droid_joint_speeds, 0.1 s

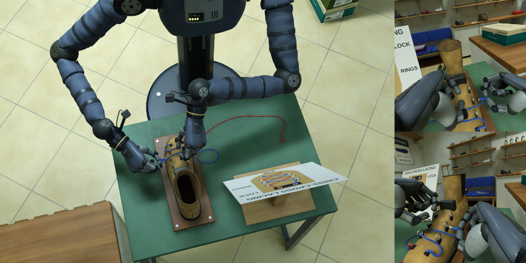R joints 7 53 -24 102 112 -24 -16, 522 -201 73, 14 79 -60, 94 9 34, 0, tips 17 36 107, 19 52 108, 7 44 67, -10 41 60, -21 40 54. L joints 51 8 -74 105 6 -81 100, 508 -140 112, 20 -48 -85, -98 -15 -14, 5, tips 17 -33 107, 18 -62 108, 7 -44 74, -10 -40 66, -21 -39 59. Torso joints 703. Base. Camera 1085 -153 1589, -40 5 -92, 14 99 -1

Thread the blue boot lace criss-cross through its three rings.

[0.06, -0.01, -0.05, 0.00, -0.05, 0.02, 0.06, 1.00, 0.000, 0.000, 0.000, 0.000, 0.000, 0.000, 0.000, 0.000, 0.000, 0.000, 0.000, 0.000, 0.000, 0.000, 0.000, 0.01, -0.09, 0.03, -0.11, 0.07, -0.06, -0.01, 0.95, 0.000, 0.000, 0.000, 0.000, 0.000, 0.000, 0.000, 0.000, 0.000, 0.000, 0.000, 0.000, 0.000, 0.000, 0.000, 0.000, 0.000, 0.000, 0.00]
